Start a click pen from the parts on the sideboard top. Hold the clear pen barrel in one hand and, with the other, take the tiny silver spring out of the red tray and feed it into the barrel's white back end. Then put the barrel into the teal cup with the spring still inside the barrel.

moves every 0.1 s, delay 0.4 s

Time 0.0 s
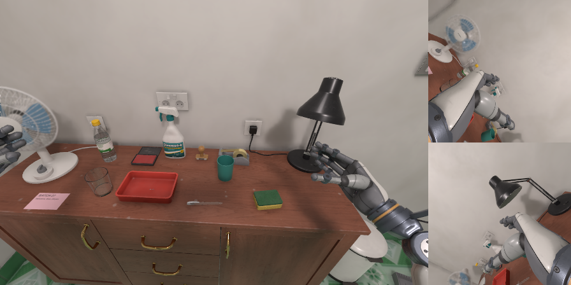C534 R560571334411483543544497590096t515488623i521606624m504606625r487607622l472604602e575614234 L415544314571483568569495427096t515512623i521394624m504394625r487393622l472396602e430612261

hold
R500502500 L500502500
R500506500e500506500 L500506500e500506500
R500511500e501512500 L500511500e499512500
R500516500e501517500 L500516500e498517501
R500521500e499520500 L500521500e501521500
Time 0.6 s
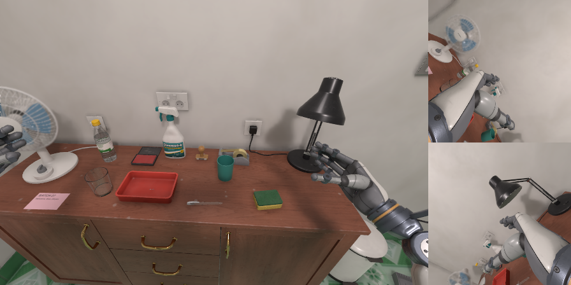C534 R560571334411483543544496590096t515488623i521606624m504606625r487607622l472604602e575614234 L415545314571483568569495427096t515512623i521394624m504394625r487393622l472396602e431612260

R500526500e497522499 L500526500e504523498
R500526500e498522499 L500525500e504523498
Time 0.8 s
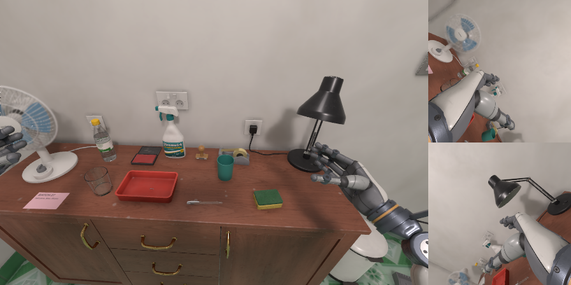C534 R560571334411483543544497590096t515488623i521606624m504606625r487607622l472604602e575614234 L415545314571482568569495427096t515512623i521394624m504394625r487393622l472396602e431613260

R500522500e500521500 L500522500e501521500
R500520500e500520500 L500520500e499520500
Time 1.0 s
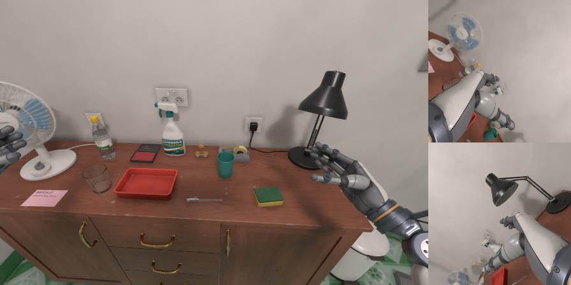C534 R560571334411483543544496590096t515488623i521606624m504606625r487607622l472604602e575614234 L415545314571483568569495427096t515512623i521394624m504394625r487393622l472396602e431613260

R500520500e500520500 L500520500e500520500
R500519500e500520500 L500519500e499519500
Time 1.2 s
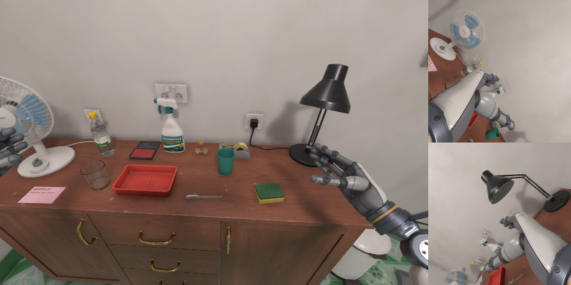C534 R560573334411483543544497590096t515488623i521606624m504606625r487607622l472604602e575615234 L415546314571482568569495427096t515512623i521394624m504394625r487393622l472396602e432613260

R500520500e500520500 L500520500e500520500
R500520500e500520500 L500521500e500521500
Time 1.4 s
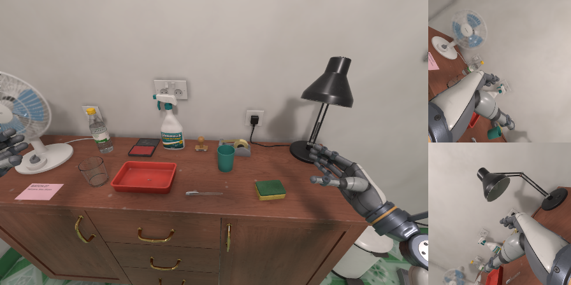C534 R560573334411483543544497590096t515488623i521606624m504606625r487607622l472604602e575615234 L415546314571482568569495427096t515512623i521394624m504394625r487393622l472396602e432613260

R500519500e501520500 L500519500e499520501
R500519500e501520500 L500519500e499520501
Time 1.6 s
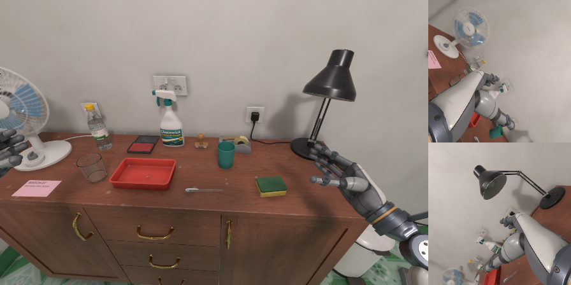C534 R560573334411483543544497590096t515488623i521606624m504606625r487607622l472604602e575615234 L415546314571482568569495427096t515512623i521394624m504394625r487393622l472396602e432613260

R500521500e500521500 L500521500e500521500
R500521500e500521500 L500521500e500521500
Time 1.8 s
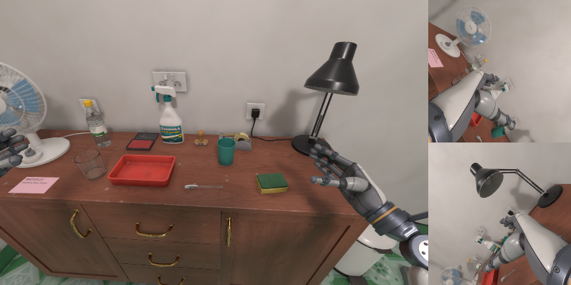C534 R560573334411483543544497590096t515488623i521606624m504606625r487607622l472604602e574615234 L415546314571482568569495427096t515512623i521394624m504394625r487393622l472396602e432613260

R500520500e500520500 L500520500e499520500
R500520500e500520500 L500520500e500520500
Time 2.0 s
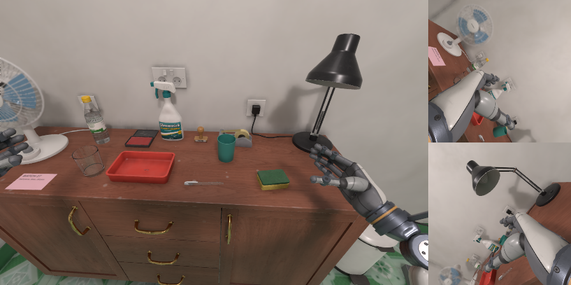C534 R560572334411483543544497590096t515488623i521606624m504606625r487607622l472604602e575613234 L415546314571482568569495427096t515512623i521394624m504394625r487393622l472396602e432612260

R500520500e500520500 L500520500e500520500
R500519500e500520500 L500519500e499519500
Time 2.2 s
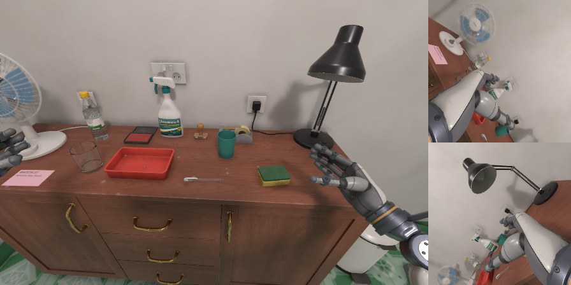C534 R560572334411483543544497590096t515488623i521606624m504606625r487607622l472604602e575615234 L415546314571482568569495427096t515512623i521394624m504394625r487393622l472396602e432613260

R500516500e502519501 L500516500e496518501
R500511500e503516502 L500511500e494515502
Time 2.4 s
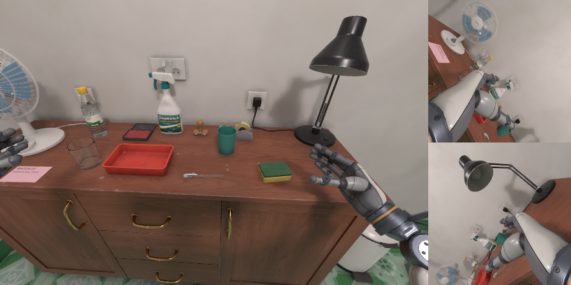C534 R560572334411483543544496590096t515488623i521606624m504606625r487607622l472604602e575615234 L415546314571482568569495427096t515512623i521394624m504394625r487393622l472396602e432613260

R500506500e502509501 L500506500e496508502
hold
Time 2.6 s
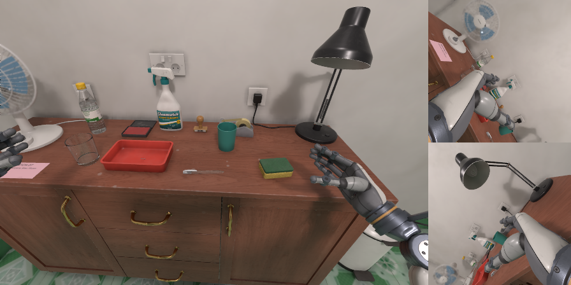C534 R560572334411483543544497590096t515488623i521606624m504606625r487607622l472604602e575613234 L415546314571482568569495427096t515512623i521394624m504394625r487393622l472396602e432612260

hold
hold
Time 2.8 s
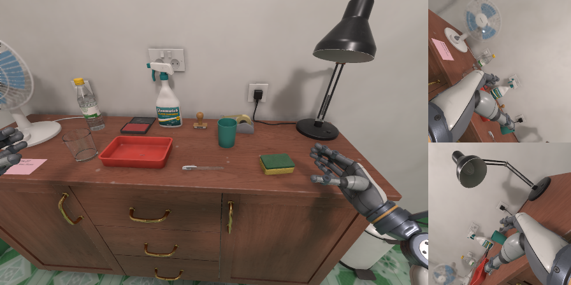C534 R560571334411483543544497590096t515488623i521606624m504606625r487607622l472604602e575614234 L415544314571482568568495427096t515512623i521394624m504394625r487393622l472396602e430612260

hold
hold
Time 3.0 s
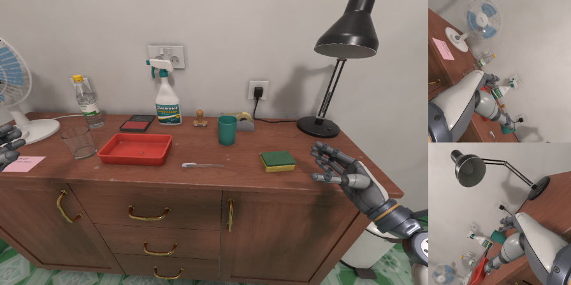C534 R560570334411483543544496590096t515488623i521606624m504606625r487607622l472604602e575614234 L415544314571483568569495427096t515512623i521394624m504394625r487393622l472396602e430612261

Lm500503500
Li498500500m500520498r500513502l500503502
Li496500500m500547483r501546492l502524507
L500500500i495500500m502555459r502561468l506556494
Lm502538454r502548450l507560465
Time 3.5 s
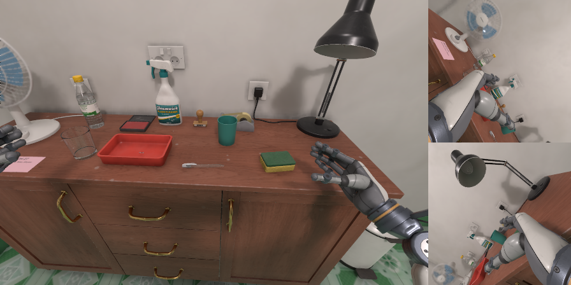C534 R560571334411483543544496590096t515488623i521606624m504606625r487607622l472604602e575614234 L415544314571483568569495427096t515512623i521394624m504394625r487393622l472396602e430612261

Li498500500m502515468r502521458l504537454
Ll501508467
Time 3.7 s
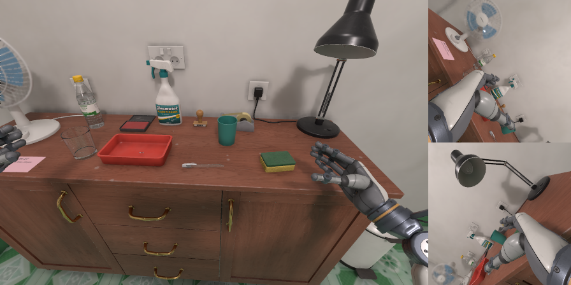C534 R560571334411483543544497590096t515488623i521606624m504606625r487607622l472604602e575614234 L415544314571483568569495427096t515512623i520394624m504408624r488402623l472398604e430612261

Ll500499486
Lm500500499r500499495l501499495
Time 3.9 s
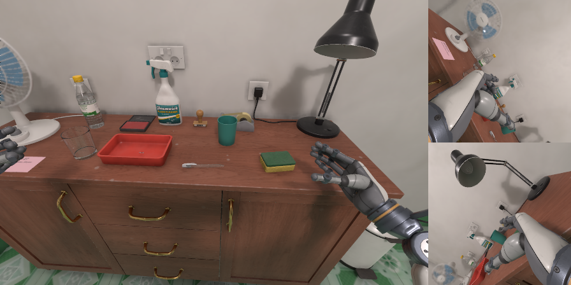C534 R560571334411483543544497590096t515488623i521606624m504606625r487607622l472604602e575614234 L415544314571482568569495427079t515512623i517394624m504442607r488440612l474425609e430612261

Rm500497500
Ri498500500m500480498r500487501l500497502 Lr500500498
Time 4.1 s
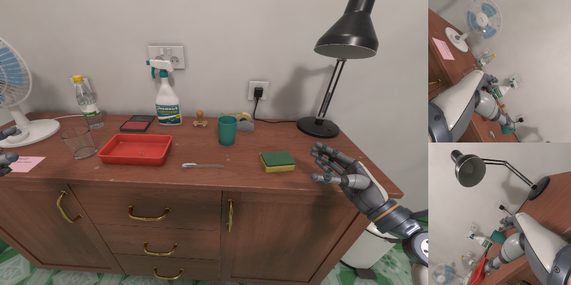C534 R560571334411483543544497590096t515488623i521606624m504606625r487607622l472604602e575614234 L415544314571482568569495427072t515512623i516395624m506456576r490460573l478463568e430612261

Ri496500500m501453483r500460494l502476507 Lr500500499l500500499
Ri495500500m502445459r502439468l506444494
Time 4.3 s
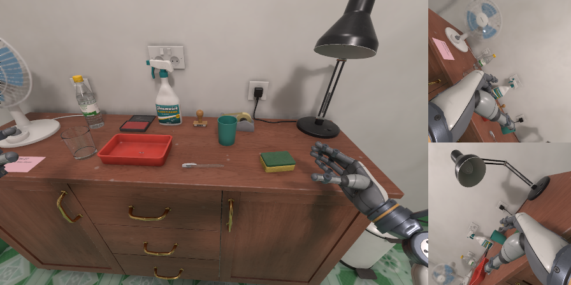C534 R560571334411483543544497590096t515488623i521606624m504606625r487607622l472604602e575614234 L415544314571483568569495427072t515512623i515395624m506457575r490461570l478461562e430612261

Rm502462454r503450451l507440465
Ri498500500m501485468r502476457l504463454
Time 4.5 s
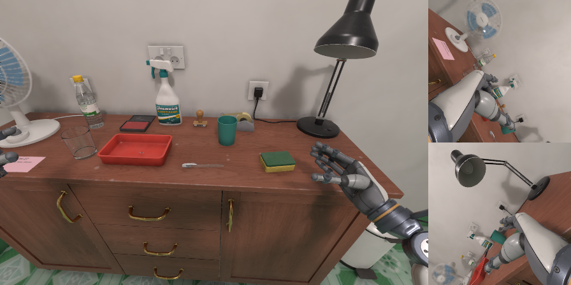C534 R560571334411483543544497590096t515488623i521606624m504604625r487606622l472604602e575614234 L415544314571483568569495427072t515512623i515395624m506457575r490460567l479461560e430612261

Rr501495479l501492467
Rl500501486
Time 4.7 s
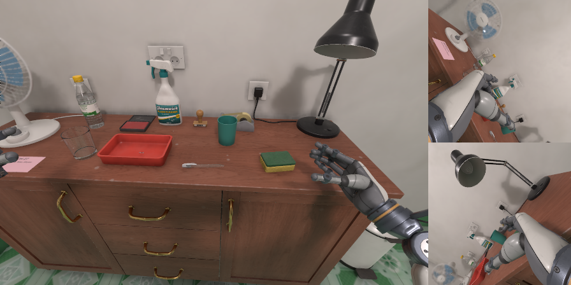C534 R560571334411483543544497590084t515488623i518605624m505569616r487577620l473588609e575614234 L415544314571483568569495427072t515512623i515394624m506457575r490460567l479461560e430612261

Rt500502501i500498501r500501494l501501495 Lt500498501i500502501
R494500503499500496500t500512501i500489501r500501495 L501503506499501504500t500488501i500511501
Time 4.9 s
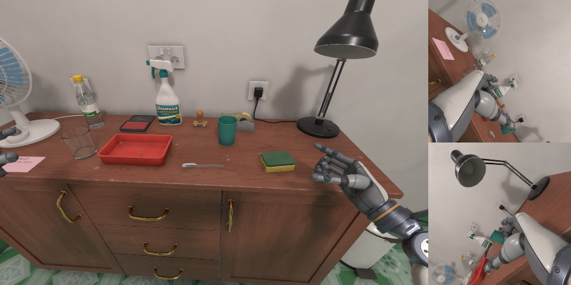C534 R560571334411483543544497590072t515488623i516604624m506545581r490541582l478540584e575614234 L415544314571483568569495427072t515512623i515394624m506457575r490460566l479461559e430612261

R486499507498499491500i500488501 L503506514497503509500i500512501
R475498511497498486500t500513501i500488498l500500499 L505509524495506515500t500487501i500512498
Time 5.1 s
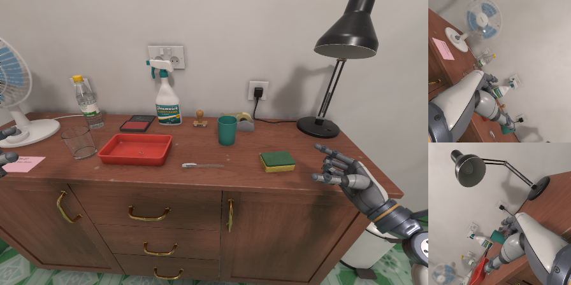C534 R560571334411483543544497590072t515488623i515605624m506543575r490539571l478539563e575614234 L415544314571483568569495427072t515512623i515394624m506457575r490460566l479461559e430612261

R465499515496497480500i500488489 L508512532493508520500i500512489
R460499517495497477500t500503498i500486483e515485531 L509514537492509523500t500497498i500514483
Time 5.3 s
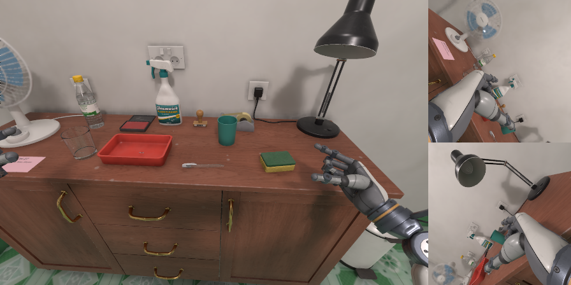C534 R560571334411484543544496590070t515489623i515604624m506543575r490540568l479539561e576614235 L415544315571483568568495427070t515511623i515396624m506457575r490460566l479461559e430612261

R460498518494497476500t500506493i501489486e509484538 L509515538491509524500t500494493i501511486
R460498518494497476500t500510485i501490493e503482543 L510515539491508524500t500490485i501510493
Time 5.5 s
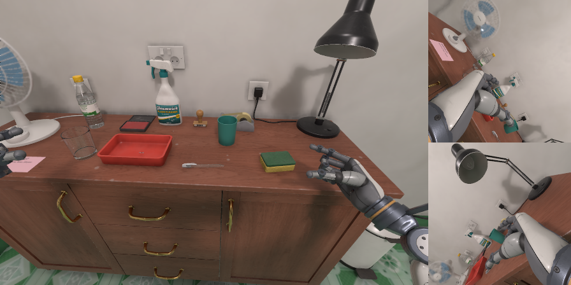C534 R556571336410492542543494590054t515499626i516593625m506543575r490540566l479539560e579612237 L416546318574491566566499425055t515501626i516406625m506457575r490460566l479461559e427611261

R460499518495498476500t500510484i501490498e498481546 L510515539492508524500t500490483i501510498
R459500519495498476500t501510488i501494499e492479548 L511515539492509524500t501490488i502512499
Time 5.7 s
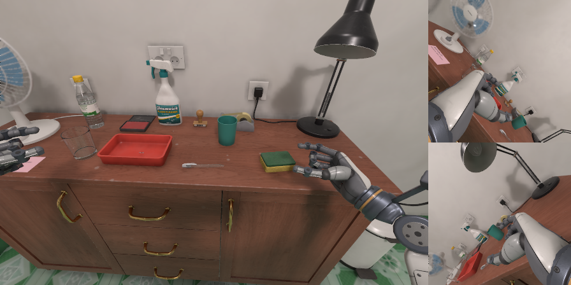C534 R550571338409504541540492591047t515503625i516587622m506543575r490540566l479539560e582610240 L417549324578503562562504422047t515497625i515413622m506457575r490460566l479461559e424609261

R459499518495497476500t501510495i501495500e485476549 L511515538492509524500t501490495i501505500
R458499518495497476500t501510498 L511515538492508524500t501489499i500505500
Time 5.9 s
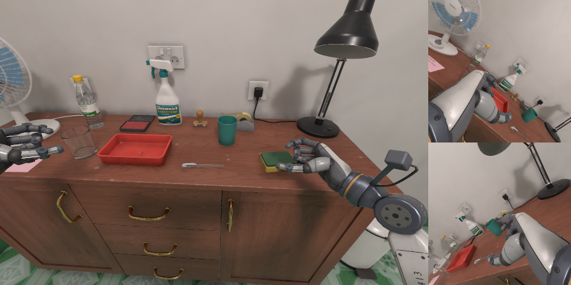C534 R541572342410522538536489593040t515506623i516578609m506543575r490540566l479539559e584607248 L419552332580521556555509417040t515494623i516422609m506457575r490460566l479461559e419605263

R458500518495497477500t500501499i500497499m500500499 L511515538492508523500t501490499i500503500
R458499518495497477500t500496500i500499500 L511515539493508523500t501493500
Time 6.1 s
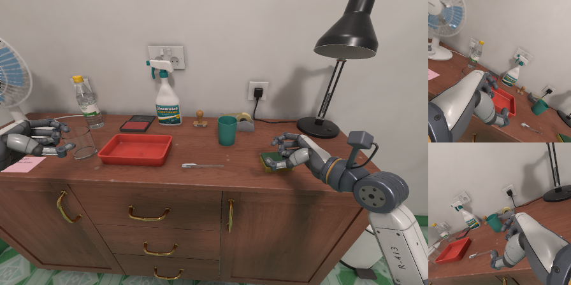C534 R530572347417544534531486594027t516515610i517570608m506543575r490540566l479539559e582600263 L422558342577543547546514412027t516485609i517430608m506457574r490460566l479461559e412597267

R457499518495497476500t501502500 L512515539493509524500t500501500
R457502517495497476500t501504500 L513516538492509524500t500499499i501506498m500500498r500500498l500500499
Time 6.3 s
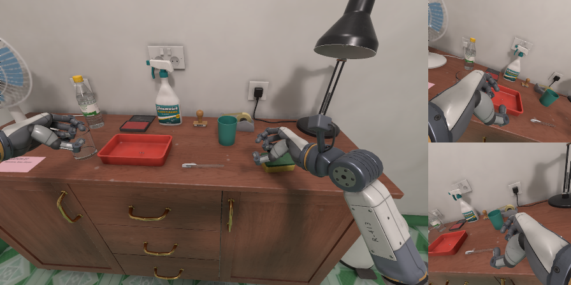C534 R524573350423556531527485595021t516519607i517569608m506543575r490540566l479539559e580598269 L424561348573555541539516409020t516481607i518434608m506457574r490460566l479461559e410594269

R458506517495497477500e464457527 L513518537492509525500t500498500i500501500m500499500r500500499l501500500
R462514515495497477500i500497499e465456521 L512522533493509525500l500500501
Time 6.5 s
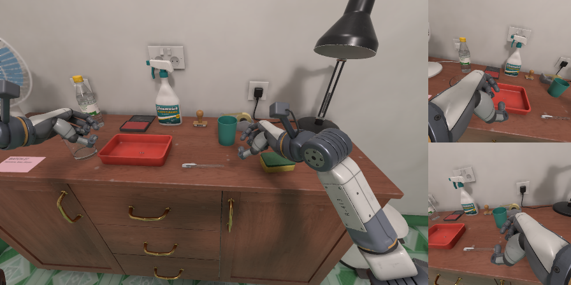C534 R513574355437573526521484596017t517523606i517567607m506543574r490540566l479539559e572587284 L426566358562573530528516405011t517472606i518436608m506457574r490460566l479461559e409584277

R468522513495497477500t500507498i501492497m501500498r500501498l500500498e466462513 L511527528493508524500t500500501i499497501m500500501r500500501l500500501
R474526510496497479500t499500500i500499500m500501501r500501500l501500500e466470508 L510528522493508522500t500499500
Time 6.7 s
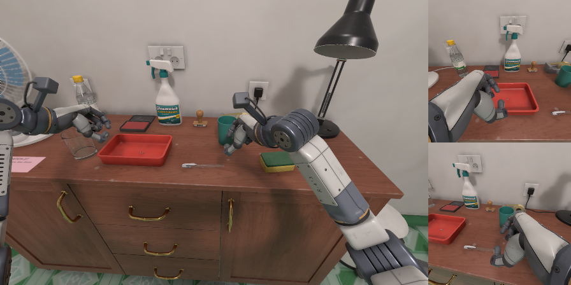C534 R506574358447582522517485597019t517521607i517567608m506543574r490540566l479539559e568583288 L428569364553581524521515403010t517471607i518437608m506457574r490460566l479461559e410581281

R480525508496498483500t500500501i500503501r500500501l500500501e468479503 L509524517495507518500
R485519506497498488500e472486501 L506518512497505513500
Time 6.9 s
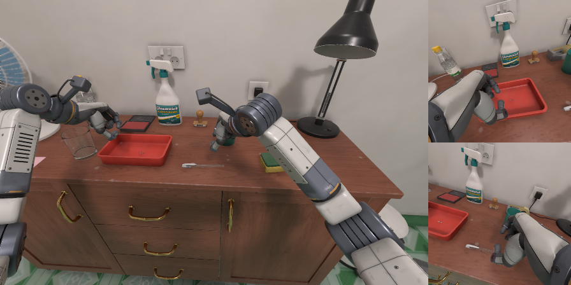C534 R498575361462591518512486598015t517525606i518567608m506543574r490540566l479539559e559573294 L430573372538591515511511401008t517471606i518440607m506457573r490460565l479461559e414574288

R490513504499498492500e481491500 L504512508498503509500
R495507502500499496500 L503506505499501505500
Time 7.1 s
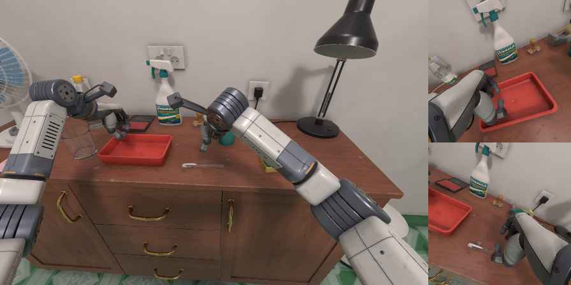C534 R490582365483598513507489599009t517529605i518562606m506543573r490541565l479539558e548561298 L432581379518598506502506400008t517470607i518437608m506456574r490460566l479461560e422568295

R498503500
L500500500500500500500
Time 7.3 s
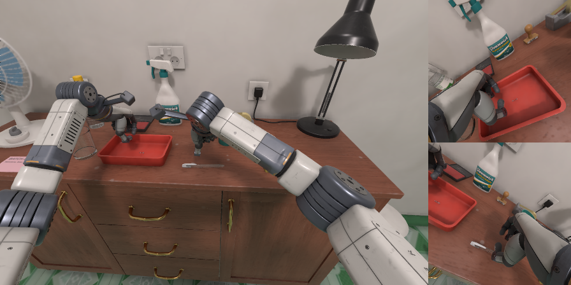C534 R488586366493599510505490599012t517527606i518564607m506544574r490541566l479539559e544559298 L433585382509600502497503400008t517469607i518437608m506457574r490460566l479461560e424567296

hold
hold
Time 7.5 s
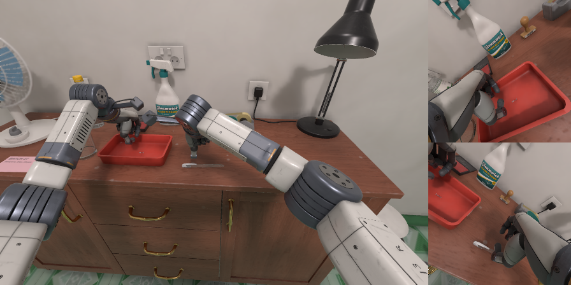C534 R486589367499600509503491600013t517527607i518566608m506544575r490540566l478539560e540557298 L433588383501600500494500400007t517469606i518437608m506457574r490460566l479461560e426566298

hold
R497505497498500500500 L501505498500501500500
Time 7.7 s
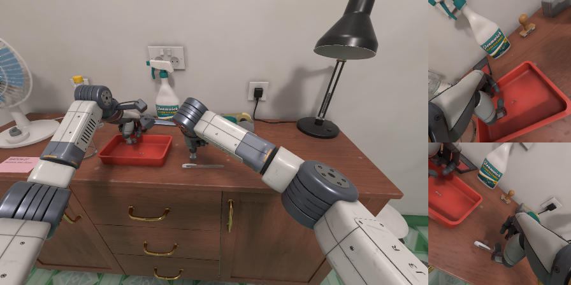C534 R485590367501600509503491600013t517527607i518567608m506544575r490540566l478539560e539557298 L434589384500600500495500400007t517469606i518437608m506457574r490460566l479461560e427566298

R493511494495499500500 L503512496500502500500
R491517493494498500500 L503518495500502500500
R492520493495499500500 L502520495500502500500
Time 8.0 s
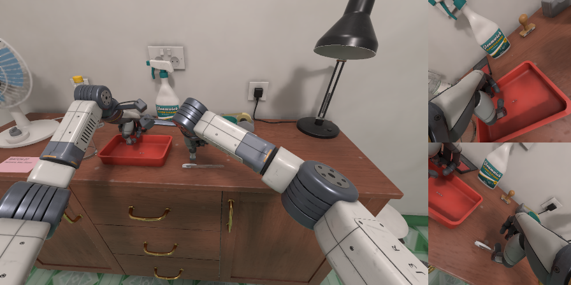C534 R485590367500600509503491600013t517527607i518567608m506544575r490540566l478539560e539557298 L433589384500600500494500400007t517469606i518437608m506457574r490460566l479461560e427566298

R494520495497499500500 L502519497
R498517498 L501515499
